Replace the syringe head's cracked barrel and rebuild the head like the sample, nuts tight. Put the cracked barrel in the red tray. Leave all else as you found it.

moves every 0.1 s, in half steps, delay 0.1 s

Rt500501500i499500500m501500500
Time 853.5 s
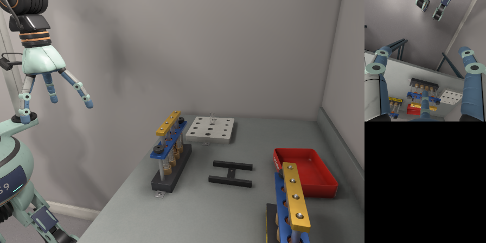C525 R414547389500600500547500588142t500418647i571541647m429541647e336449405

R495502496500514500500t500512500i490494500m510494500
R489506488500536500500
R481510479500560500500t500511499i491495499m509495499
R472514472500584500500t500507499i491495499m509495499
R468516468500600500500t500506500i490495500m510495500
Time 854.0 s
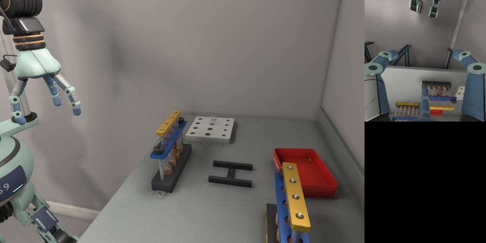C525 R411548386500600500574500567122t500431647i560534647m440534647e335449405

R468516468500604500500t500505500i490494500m510494500
R468516468500604500500t500505500i489494500m511494500
R467516466500604500500t500507500i490494500m510494500
R472514472501586502500t500508500i490494500m510494500
R479512480501566502500t500509500i490494500m510494500
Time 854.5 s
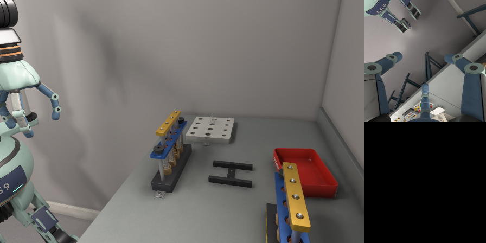C525 R402553377501600500597499477092t500441647i544526647m456526647e332449407

R488508486500542500500t500509500i490494500m510494500
Rt500509500i490494500m510494500
R500500500498502501500t500510500i490494500m510494500
Rt500512500i496497500m504497500
Rt500512500i496497500m504497500
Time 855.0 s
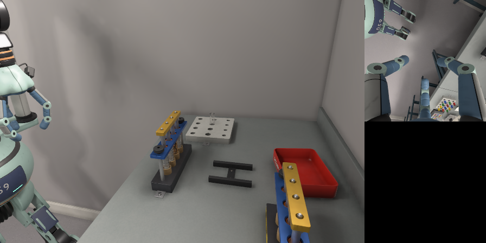C525 R400554374500600500588500453060t500455647i530517647m470517647e332449407

Rt500512500
Rt500506499i488494497m512494497
Rt500499500i499500500m501500500 B501501500
Rt500501500 B507503503
R500500500 B517507507
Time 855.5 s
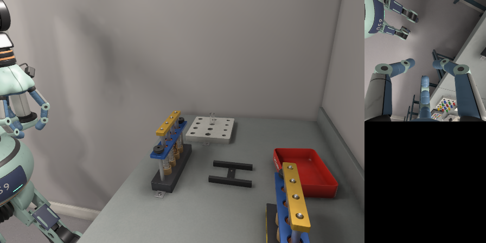C525 R400554375500600500589500454043t500466646i524514646m476514646e332449407

Rt500503500 B527512511
B536516515
B545520518
B551523521
B556526523
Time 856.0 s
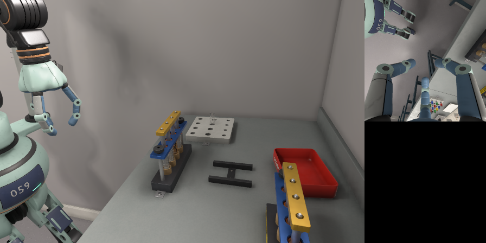C525 R422554377500600500591500458046t500469646i527516647m473516647e349449406

B559527524
B560528525
B558527524
B556526523
B552523521
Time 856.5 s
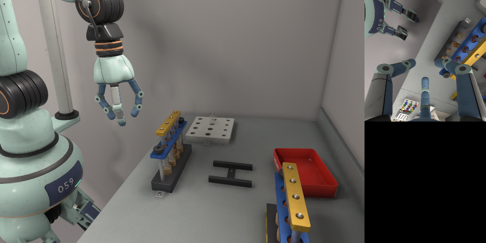C525 R460554385500600500594500467046t500469646i527516647m473516647e385448407

B545520519
B537517516
B527513511
B518508507
B509503504
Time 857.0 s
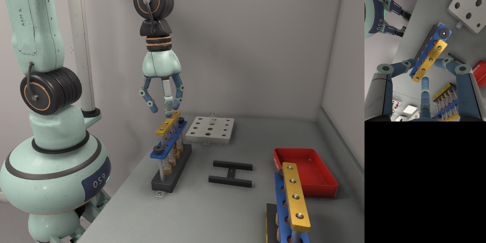C525 R485554392500600500596500473046t500469646i527516647m473516647e410449410

hold
hold
hold
hold
hold
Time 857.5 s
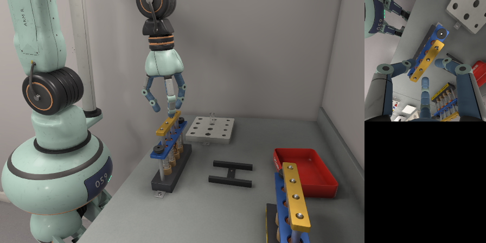C525 R486554393500600500596500473046t500469646i527516647m473516647e412449410

hold
hold
R503514494500502500500
R505528488500504500500
R505532488
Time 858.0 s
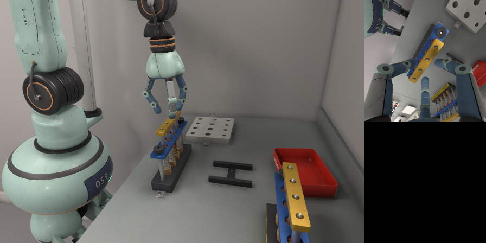C525 R486556392500600500596500472046t500469646i527516647m473516647e413449410

R503528494500502500500
R501522497
R500516500
R500508500
hold
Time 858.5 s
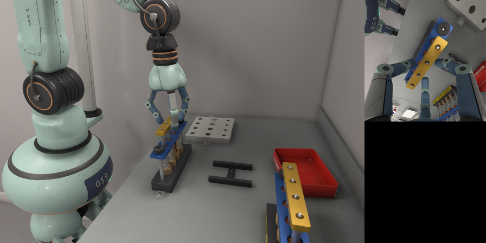C525 R487562390500600500596500471046t500469646i527516647m473516647e418449409

hold
Rt500509500i491495500m509495500
Rt500510500
hold
Rt500504500
Rt500505499i496497499m504497499
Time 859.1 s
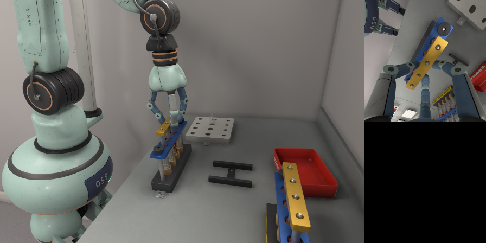C525 R487562390500600500596500471030t500477647i519512647m481512647e418449409

Rt500507499i496495499m504496499
Rt500509499i495494499m505494499
Rt500510498i495493498m504493498
Rt500511496i495492497m504492497
Rt500511494i496491496
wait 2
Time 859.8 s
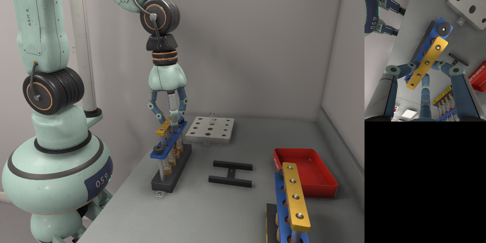C525 R487562390500600500596500471027t500478648i518511647m482511647e418449409

R500484500
R502466499
R508454498
R516454495
R533484490
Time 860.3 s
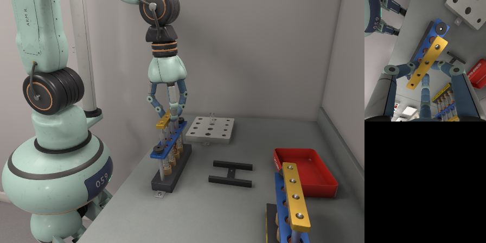C525 R487556390500600500596500471027t500478647i518511647m482511647e415449410

R548520484
R560556479
R564578479
R565594481
R562600480
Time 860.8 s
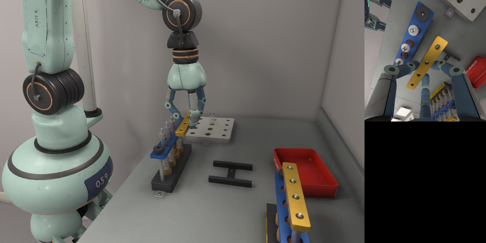C525 R500564386499600500596501471027t500478647i518511647m482511647e432453405

R556600481
R551596484
R538578490
R526556492
R511534496
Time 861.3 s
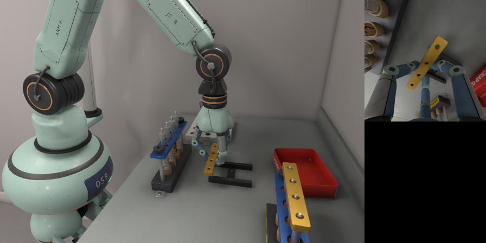C525 R515589381499600500596501471027t500478647i518511647m482511647e456466399

R502520499
R500512500
R500506500
hold
R498502501
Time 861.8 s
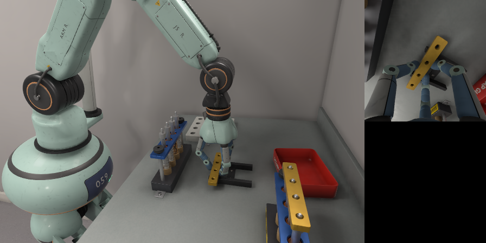C525 R517595381500600500596500471027t500478647i518511647m483511647e460469397

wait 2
Rt500501500i501500500m499500500
Ri501500500m499500500
Rt500499500i501500500m499500500
Rt500497500i502501500m498501500
Rt500495500i504502500m496502500
Rt500494499i507503500m492503500
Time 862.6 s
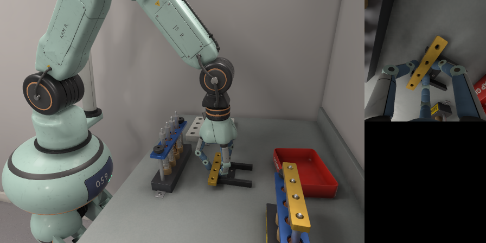C525 R516595381500600500596500471030t500475647i519512647m482512647e460469398

Rt500496499m494502500
Rt500499500i503501500
hold
R502494499t500501500m497501500
R502490499i502501500m496501500
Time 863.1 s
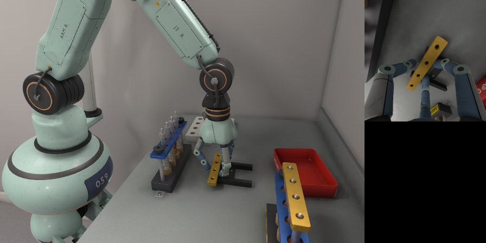C525 R516595381500600500596500471040t500471647i524514647m477514646e460469398

R500484500
R498476501i501500500m499500500
R495456499500504500500m501500500
R486438492500508500500
R470420480500518500500
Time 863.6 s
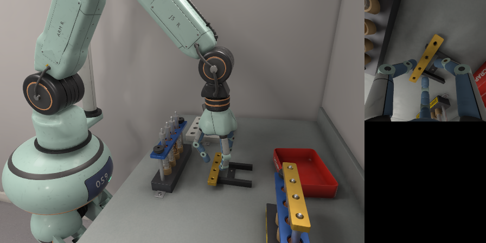C525 R516587381500600500595500469043t500471647i526515647m474515646e456466398

R453412472500530500500
R438416464501540502500
R425422458501546502500
R417434456501552502500
R412448461499558503500
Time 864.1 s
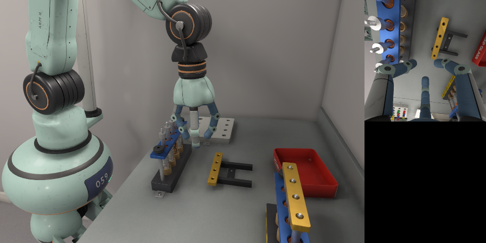C525 R500565371501600500579500439042t500471647i526515647m475515646e436455401

R412470468499560503500
R419494480499556503500
R439524498499546503500
R465546516498532501500
R486552524500518500500
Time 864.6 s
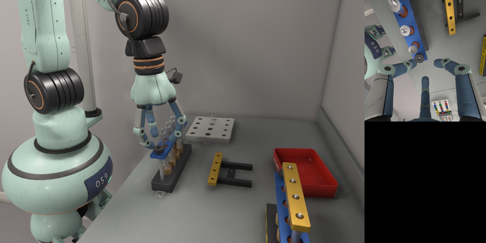C525 R480563366500600500541500409042t500471647i526515647m475515646e421450407

R498544524501508502500
R502526515
hold
hold
hold
Rt500505500i496498500m504497500
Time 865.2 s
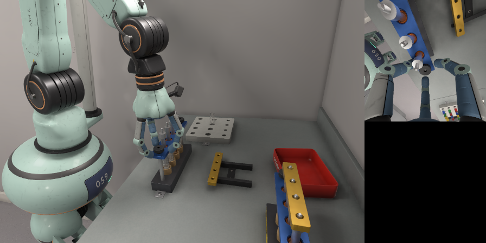C525 R479570370500600500536500407042t500471647i526515647m475515646e424451405

hold
Rt500505500i496498500
Rt500505500i496498500m504498500
Rt500505500i496498500m504498500
Rt500505500i496498500m504498500
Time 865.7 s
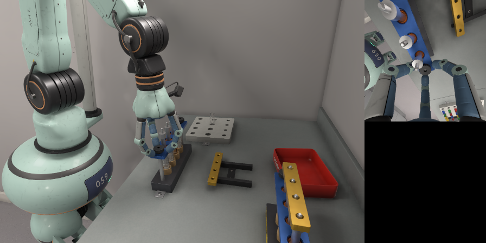C525 R479570370500600500536500407030t500478647i521512647m480512646e424451405

Rt500505500i496497500m504498500
Rt500501500i496497500m504498500
Ri495497500m499500500
R500500500t500506497i494497497m506496497
Rt500517493i483490490m518489490
Rt500521489i477487485m524486485
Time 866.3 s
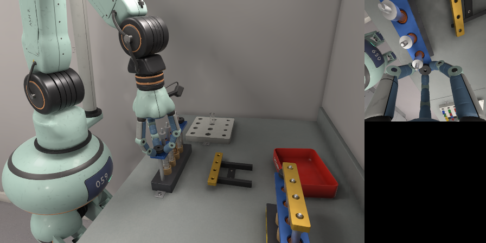C525 R479570370500600500536500407022t500482647i516509647m483510646e424451405

R500500500499486498500
R499500498499462498500t500519490
R497500499500440500500
R497500499500428500500t500520489i478485484m525487484
R498500497500426500500t500522487i475483481m528485481
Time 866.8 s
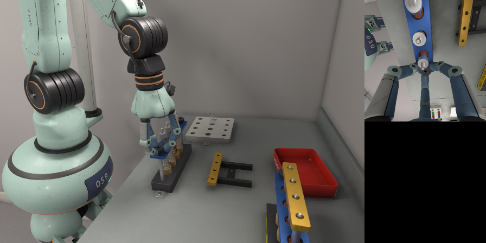C525 R479571371500600500564500423020t500484646i515510646m483509646e424451406

R498500497500432500500t500524486i472482479m530483479
R499498498500450500500t500525485i471482477m531482477
R499498498500476500500
Rm531483477
hold
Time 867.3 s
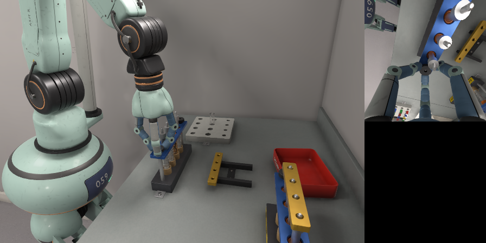C525 R479571371500600500591500458019t500484646i515509646m483509646e424451405

hold
Rt500513494i484490491m517491491
Rt500499500i499500500m501500500
Rt500498500i502501500m498501500
Rt500496500i503502500m496502500
Rt500489500i508505500m491505500
Rt500483500i514508499m487507500
Rt500487500i511506500m491505500
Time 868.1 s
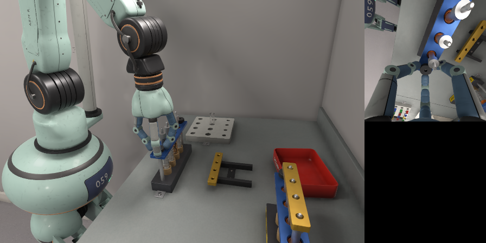C525 R479570370500600500591500458029t500478646i519512647m479512646e423451406

Rt500494500i506503500
hold
hold
R509500508
R525500523
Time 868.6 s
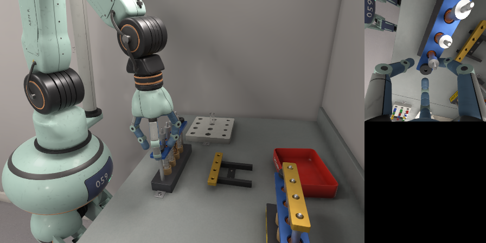C525 R479570370500600500590500457052t500466647i529517647m470517646e423451406

R532500516
R533500485
R520500467
R500500468
R493498467
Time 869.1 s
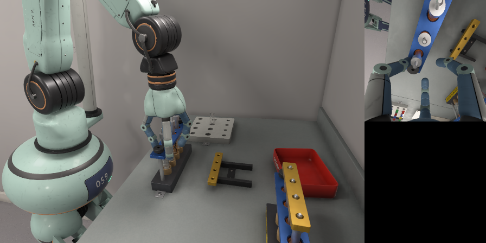C525 R485570370499600500590501457056t500461647i529517647m470517646e428452403

R502500464t500508499
R515500466t500510498
R521500472t500514497
R500500479t500516497
R457500486t500515497
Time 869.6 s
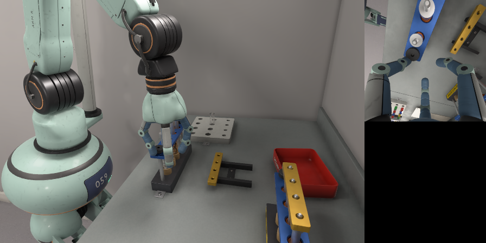C525 R486570362500600500591500458054t500464647i529517647m470517646e431453401

R452500521t500504499
R495498579t500496501
R532498579t500494501
R539500519t500495501
R523502475
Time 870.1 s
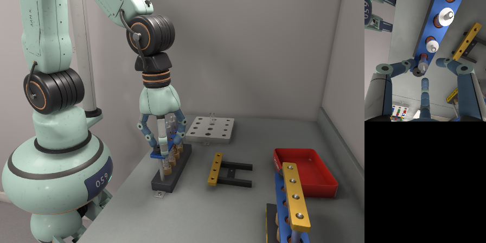C525 R484570373500600499591500458051t500468646i529517647m470517646e425451405

R499500466
R493498467
R503500466t500508499
R515502466t500510499
R521502472t500513498
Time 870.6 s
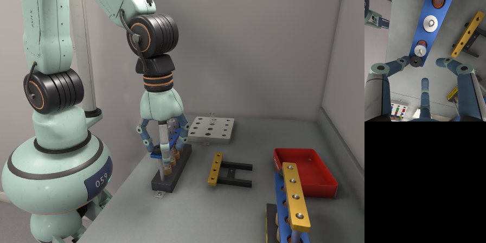C525 R484570365500600500590501457058t500457648i529517647m470517646e429452402

R500500479t500515498
R457500486t500514497
R454498520t500503499
R497498578t500496500
R532500579t500494501
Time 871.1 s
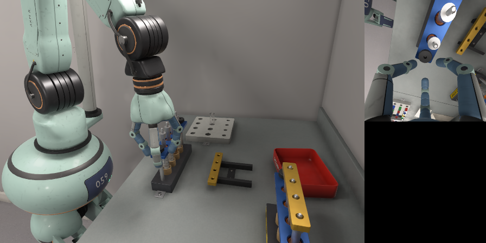C525 R480570365500600500590500457048t500472645i529517647m470517646e426452403

R540500521
R523500475t500498501
R499500466
R493500467
R503500466t500508499
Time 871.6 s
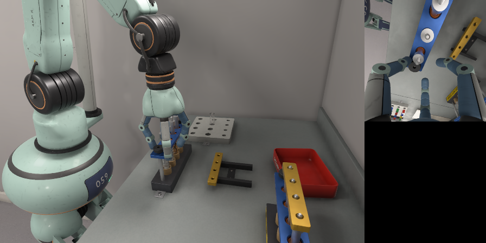C525 R484570368500600500590500457057t500459648i529517647m470517646e428452403

R516500468t500510498
R521502472t500513497
R500500479t500515497
R457500486t500514497
R444500495t500503499
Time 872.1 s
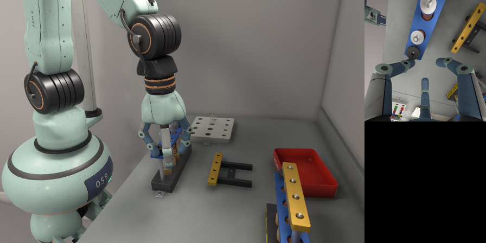C525 R484570361500600500591500458050t500469646i529517647m470517646e430453401

R471498510t500497501
R496500514t500494502
R505500509
hold
hold
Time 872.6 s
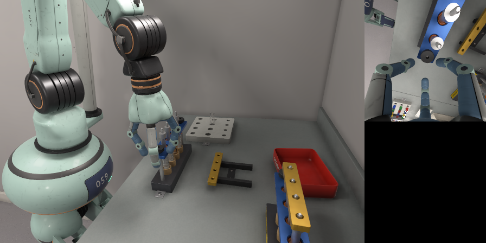C525 R479570363500600500591500457052t500467647i529517647m470517646e426451403

hold
R517500546
R533500580
R535500544
R528500488
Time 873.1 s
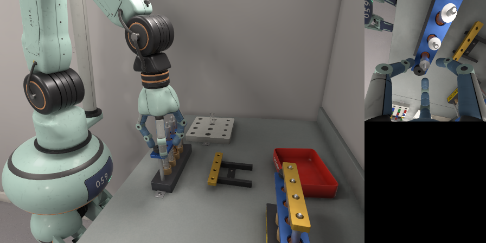C525 R483570373500600499591500458052t500466647i529517647m470517646e425451405

R510502466
R494502469
R497500467t500507499
R510500466t500509498
R518500471t500512497
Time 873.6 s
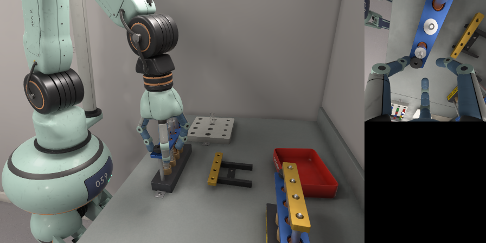C525 R484570366500600500590500457058t500457648i529517647m470517646e428452402

R514500476t500515497
R480500482t500515497
R447500496t500510498
R471498549t500498501
R516500592t500495501
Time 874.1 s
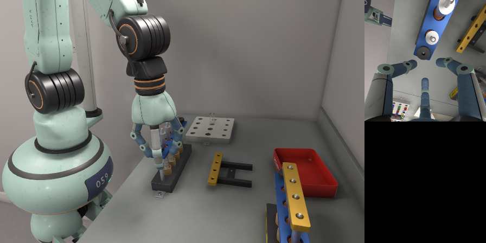C525 R479570362500600500590500457048t500473645i529517647m470517646e427452402

R539500556t500494501
R534500494t500497501
R510500466
R494500469
R497500467t500506499
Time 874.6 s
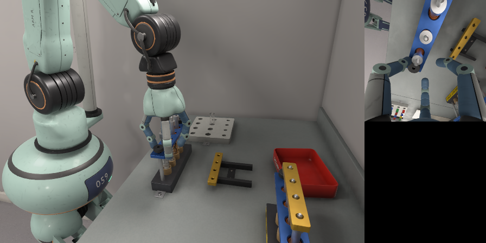C525 R485570369500600500590501457056t500460648i529517647m470517646e428452403

R510502466t500508498
R520502470t500511498
R515502475t500514497
R480500482t500516497
R447500496t500510497
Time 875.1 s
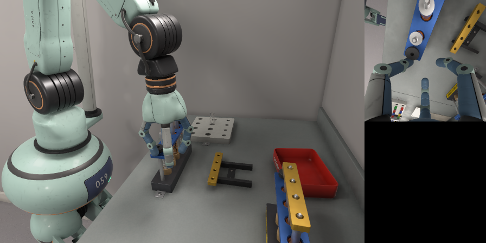C525 R485570361500600500591500458051t500467646i529517647m470517646e430453401

R471498549t500499500
R518498591t500495501
R539500556t500494502
R534502494
R510502466
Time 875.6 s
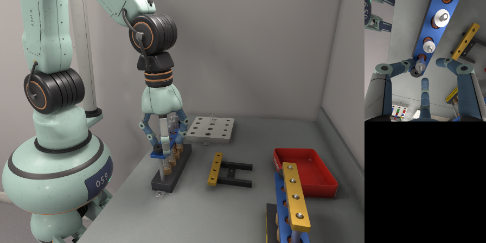C525 R485570372500600499591500458051t500467646i529517647m470517646e426451405

R493500467
R497500467t500506499
R510500466t500509498
R520500470t500511498
R516500477t500514498
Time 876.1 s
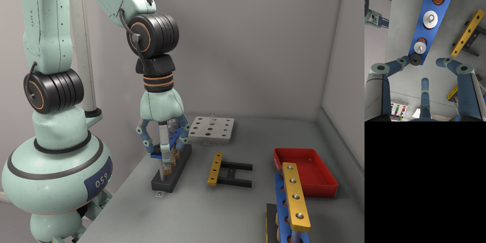C525 R484570364500600500590501457058t500457648i529517647m470517646e429452402

R480500482t500515497
R445500497t500508498
R471500549t500498500
R518500591t500495501
R538500554
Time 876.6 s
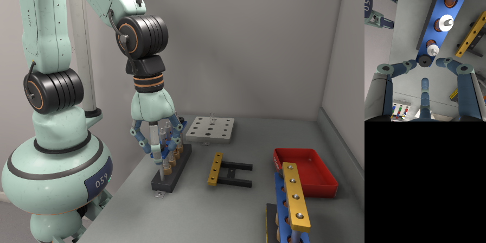C525 R480570368500600500591500457049t500470645i529517647m470517646e426451404

R534500494t500497501
R512500465
R494500469
R497500467t500507499
R510502466t500509499
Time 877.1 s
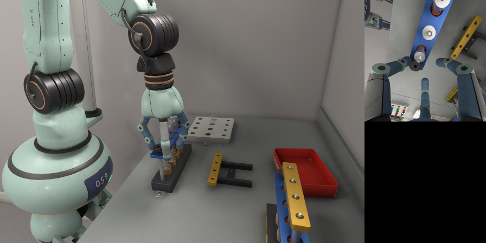C525 R484570367500600500590500457057t500459648i529517647m470517646e428452403

R520502470t500511498
R515500478t500514497
R478500483t500516497
R447500496
R473498548t500499501
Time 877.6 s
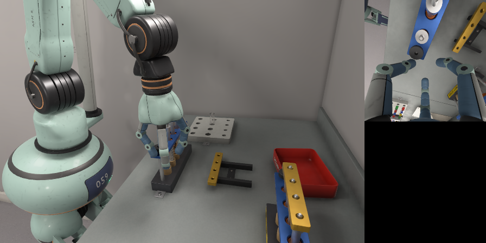C525 R482570361500600500591500458049t500471645i529517647m470517646e429453401

R518500591t500495501
R539500556t500494501
R533500493
R510502466
R494500469
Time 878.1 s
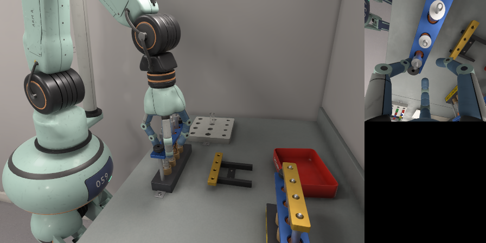C525 R485570370500600500590500457055t500462647i529517647m470517646e427452404

R498500469t500506499
R510502466t500509499
R519500468t500511498
R515500475t500515498
R480500482t500516497
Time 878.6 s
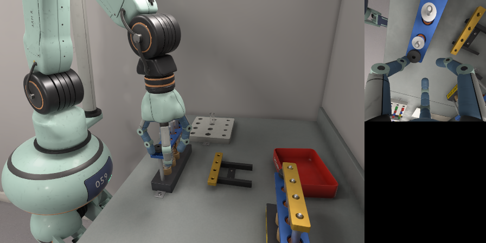C525 R485570362500600500591500458056t500460647i529517647m470517646e430453401

R443500489t500507499
R454500504t500498500
R486500515t500495501
R505500513t500495501
hold
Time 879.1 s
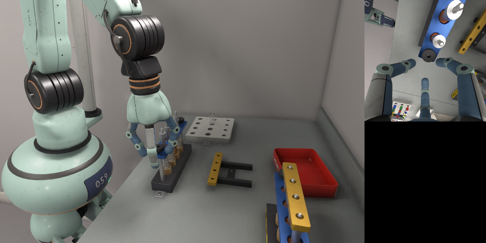C525 R478570362500600500591500457051t500468646i529517647m470517646e426451403

hold
hold
hold
R517500546
R533500580
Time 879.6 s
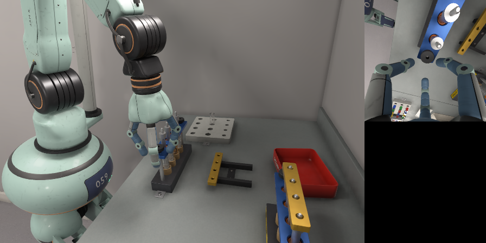C525 R479570364500600500590500457052t500466647i529517647m470517646e426451403

R536500546
R529500490
R510500466
R494500469
R497500467t500507499
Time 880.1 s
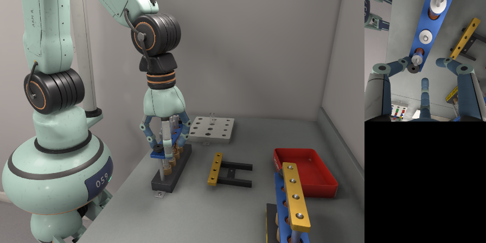C525 R485570369500600500590501457057t500459648i529517647m470517646e428452403

R509502464t500509498
R518502471t500512498
R514500476t500515497
R480500482t500516497
R447500496t500510498
